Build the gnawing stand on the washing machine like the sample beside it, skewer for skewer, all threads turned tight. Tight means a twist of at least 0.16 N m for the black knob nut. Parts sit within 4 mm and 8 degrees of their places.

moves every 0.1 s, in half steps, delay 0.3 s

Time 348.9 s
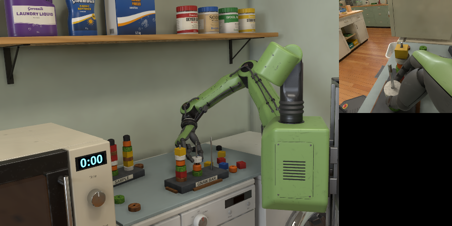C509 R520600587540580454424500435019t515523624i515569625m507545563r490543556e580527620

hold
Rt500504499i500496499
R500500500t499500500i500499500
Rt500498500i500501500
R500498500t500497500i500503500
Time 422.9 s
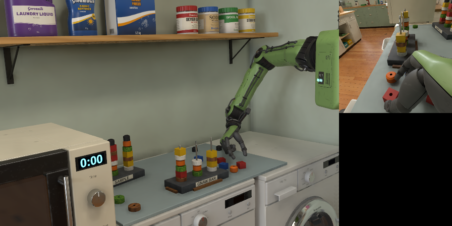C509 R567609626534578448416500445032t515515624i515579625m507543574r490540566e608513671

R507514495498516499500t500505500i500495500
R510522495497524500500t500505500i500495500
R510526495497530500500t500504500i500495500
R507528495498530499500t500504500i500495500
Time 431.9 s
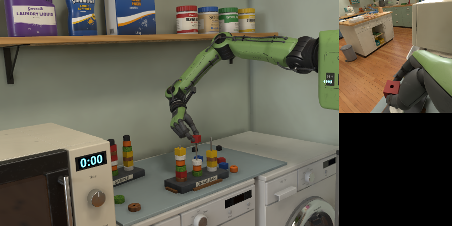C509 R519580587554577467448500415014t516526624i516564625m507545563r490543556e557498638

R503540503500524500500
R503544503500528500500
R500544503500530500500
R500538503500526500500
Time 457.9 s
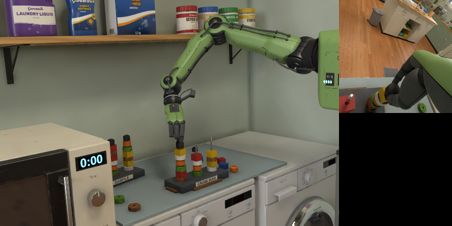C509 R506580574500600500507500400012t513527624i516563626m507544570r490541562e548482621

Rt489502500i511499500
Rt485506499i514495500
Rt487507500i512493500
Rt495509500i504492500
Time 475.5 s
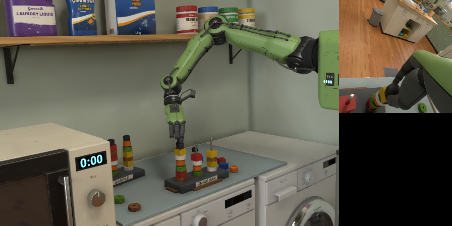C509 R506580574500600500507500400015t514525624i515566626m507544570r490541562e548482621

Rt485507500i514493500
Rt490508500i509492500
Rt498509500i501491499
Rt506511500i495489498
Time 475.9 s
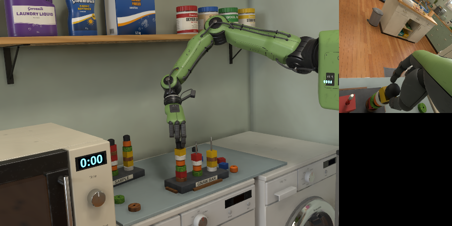C509 R506580574500600500507500400016t505524624i526566625m507544570r490541562e548482621

Rt509512499i493489497
Rt510507500i494492498
Rt511507499i495493497
Ri495493497
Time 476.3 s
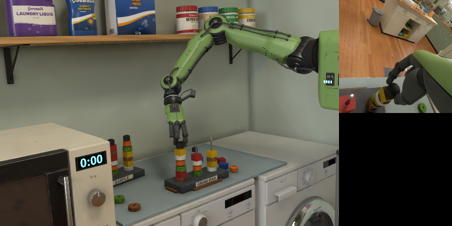C509 R506580574500600500507500400003t500532624i529557625m507544570r490541562e548482621

Rt511507498i494493496
Rt512508497i493493496
Rt512509497i493492496
Rt512510497i494491497
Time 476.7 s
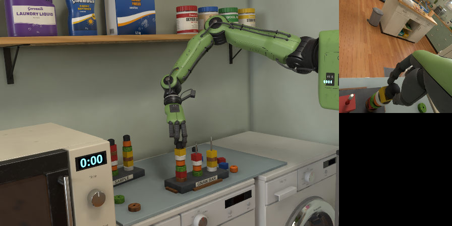C509 R506580574500600500507500400006t502531624i527559625m507544570r490541562e548482621

Rt511511497i496490497
Ri497489497
Rt503499500i497501500
Rt502496500i499504500
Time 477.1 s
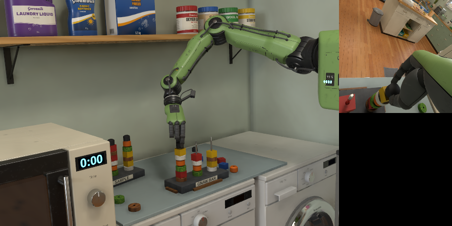C509 R506580574500600500507500400012t511527624i518563625m507544570r490541562e548482621

Rt500496500
Rt495498499i505502499
Rt489502500i511499500
Rt485506500i514495500
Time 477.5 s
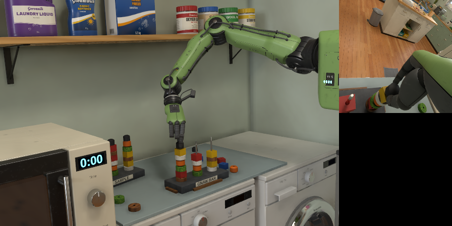C509 R506580574500600500507500400016t515524624i515566626m507544570r490541562e548482621

Rt487507500i512493500
Rt495509499i505492499
Rt504510499i498490498
Rt509512499i493488497
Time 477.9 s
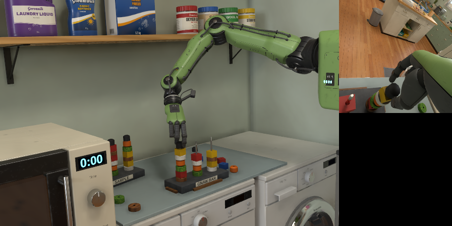C509 R506580574500600500507500400013t502526624i528565626m507544570r490541562e548482621

Rt511508500i494491498
Ri495492498
Rt511507499i495493497
Rt511507498i494493496
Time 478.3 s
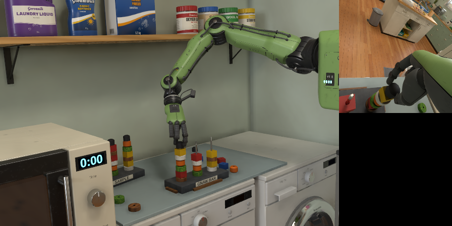C509 R506580574500600500507500400003t500533624i529557625m507544570r490541562e548482621

Rt512508498i493493496
Rt512509497i493492496
Rt513510497i494491496
Rt512511497i495490497
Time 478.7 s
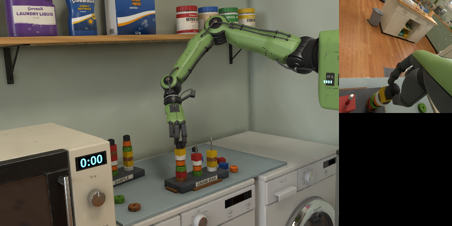C509 R506580574500600500507500400007t503530624i526560625m507544570r490541562e548482621

R500500500500502500500
Rt504500500i497500500
Rt501497500i498503500
Rt500496499i499504499
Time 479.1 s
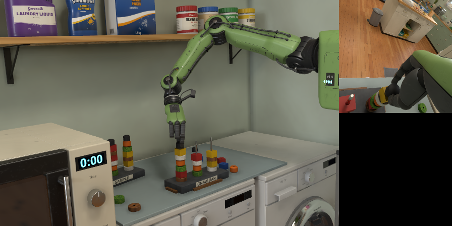C509 R506580574500600500507500400012t513527624i518564625m507544570r490541562e548482621

Rt497497499i502503499
Rt491500500i508500500
Rt486504500i513496500
Rt486508500i514493500
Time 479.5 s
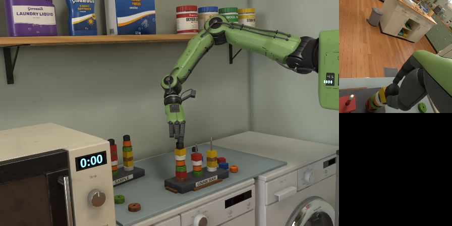C509 R506580574500600500506500400017t515523624i515567625m507544570r490541562e548482621

Rt492509500i508492500
Rt500510500i500491499
Rt507511499i494489497
Rt509511499i493489497
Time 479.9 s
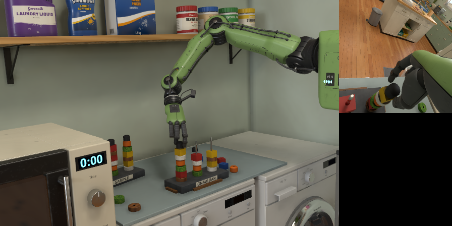C509 R506580574500600500506500400011t500528624i530563625m507544570r490541562e548482621

Rt510507500i495492498
Rt510507499i495493497
Rt512507499i495493497
Rt512508498i494493496
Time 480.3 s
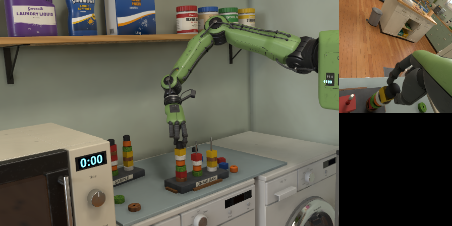C509 R506580574500600500506500400003t500533624i529558625m507544570r490541562e548482621

Rt512508497i493493496
Rt512509497i493492496
Rt511510497i494491497
Rt510511497i496490497
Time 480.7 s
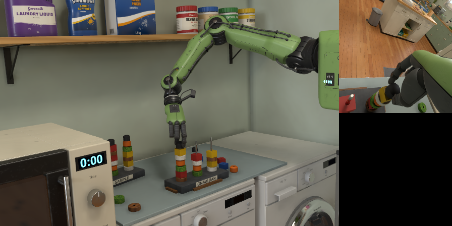C509 R506580574500600500506500400008t505529624i525561625m507544570r490541562e548482621

Rt508512497
Rt503499500i498501500
Rt501496500i499504500
Rt500496500i501504500
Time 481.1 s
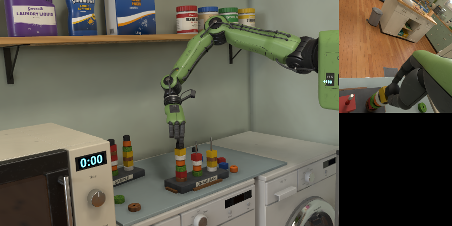C509 R506580574500600500506500400012t513527624i516564625m507544570r490541562e548482621

Rt494498500i506502500
Rt488502500i512498500
Rt485506500i514494500
Rt489508499i511492499
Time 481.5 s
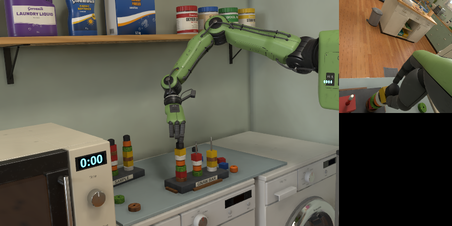C509 R506580574500600500506500400018t514523624i516567625m507544570r490541562e548482621

Rt497509499i503491499
Rt505511499i496489498
Rt509512499i493488497
Rt510508500i494492498
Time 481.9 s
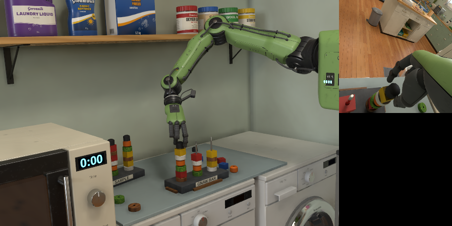C509 R506580574500600500506500400009t499529624i531561625m507544570r490541562e548482621

hold
Rt511507499i495493497
Rt511507498i494493496
Rt512508498i493493496
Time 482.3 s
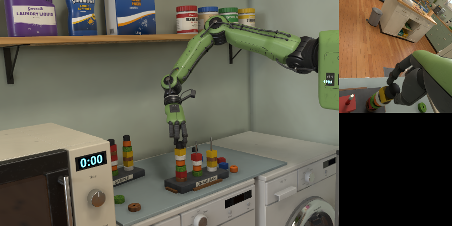C509 R506580574500600500506500400004t501532624i528558625m507544570r490541562e548482621

Rt512509497i493492496
R500500500t511510497i494491497
Rt510511497i495490497
Rt508512497
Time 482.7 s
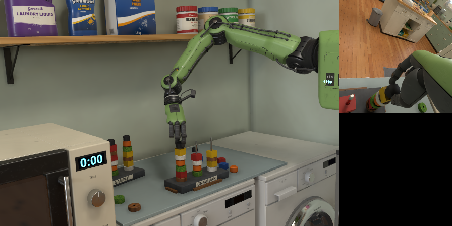C509 R506580574500600500506500400009t507528624i523561625m507544570r490541562e548482621

Rt503500499i498501499
Rt500496499i499504499
Rt500496499i500504499
Rt496497500i504502500
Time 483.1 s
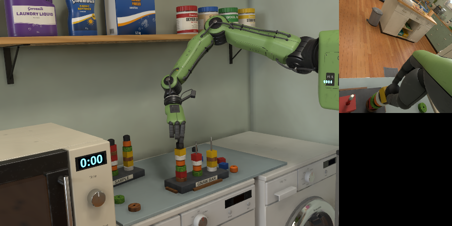C509 R506580574500600500506500400012t515527624i516564626m507544570r490541562e548482621

Rt490501500i510499500
Rt485505500i514495500
Rt486508500i513493500
Rt493509500i506492500
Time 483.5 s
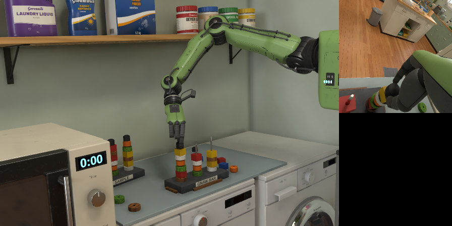C509 R506580574500600500506500400018t513522624i518568625m507544570r490541562e548482621

Rt502510500i498491499
Rt508512499i493488497
Rt511508500
hold
